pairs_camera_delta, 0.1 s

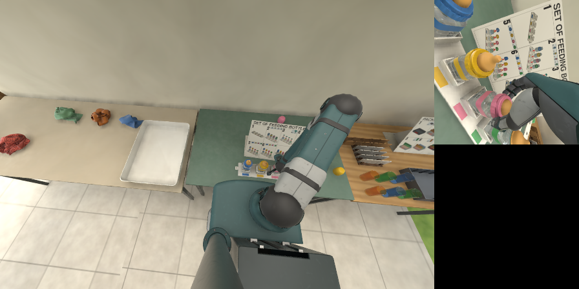R 413 136 948, 46 54 71, -2 -79 61, 53, tips 15 13 125, 24 81 126, 6 80 126. Base. Camera 1037, 0 -47 -88

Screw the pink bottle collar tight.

position x=+3 y=+0 z=+1 rotation rx=+2.3 ry=-1.9 rz=+22.7 grip=-3 thumb thumb_x=+0 thumb_y=+3 thumb_z=+0 index index_x=+0 index_y=-1 index_z=+0 middle middle_x=+0 middle_y=-1 middle_z=+0 | base forward=+0 left=+0 turn_left=+0.0
